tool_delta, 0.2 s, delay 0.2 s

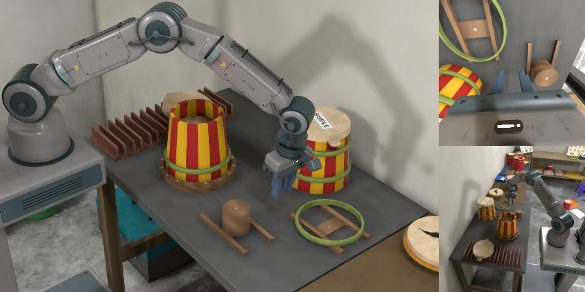R 158 958 1287, -8 99 10, -79 0 -61, 30. Camera 1071, 0 54 84, 100 -1 0

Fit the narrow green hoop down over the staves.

R587492534500514500500
